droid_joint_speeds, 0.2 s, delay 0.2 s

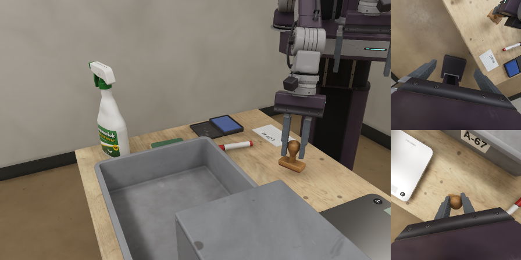R joints -11 68 57 -5 41 15, 623 -89 79, 26 -1 -97, -1 -100 0, 30. L joints -23 25 101 0 54 23, 407 42 233, 0 0 -100, 0 -100 0, 110. Torso joints 803. Camera 1388 -29 532, -82 -34 -46, -36 93 -4

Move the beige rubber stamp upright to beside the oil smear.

[0.01, 0.03, -0.04, 0.01, 0.02, -0.01, 1.00, 0.00, 0.01, -0.01, 0.00, 0.00, 0.00, 0.00, 0.000]
